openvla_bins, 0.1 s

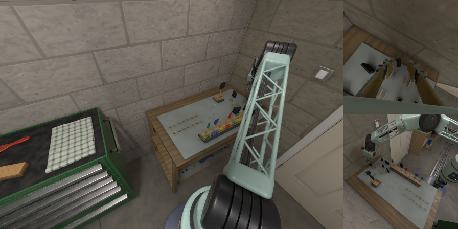R 795 -236 1274, 34 45 83, 75 40 -52, 52. Base. Camera 860, 0 -72 -70

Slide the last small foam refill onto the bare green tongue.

129 129 131 128 120 127 76 128 128 128
